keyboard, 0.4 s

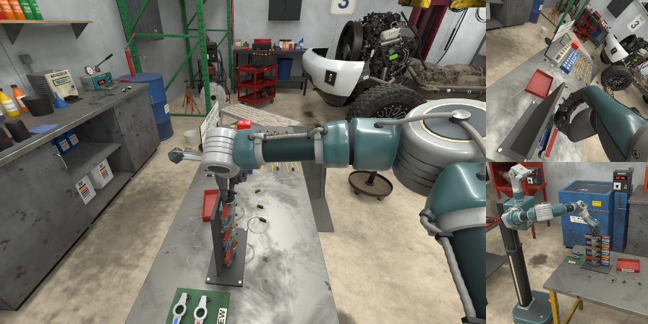R -43 398 455, 1 100 0, 11 0 99, 17, tips 20 30 124, 25 61 125, 7 63 125, -10 43 56, -22 42 51. Base. Camera 1504, 0 55 84, 100 0 0

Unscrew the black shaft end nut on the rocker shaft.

> d1 r1 q39 x15 thumb -1 0 0 index 0 1 1
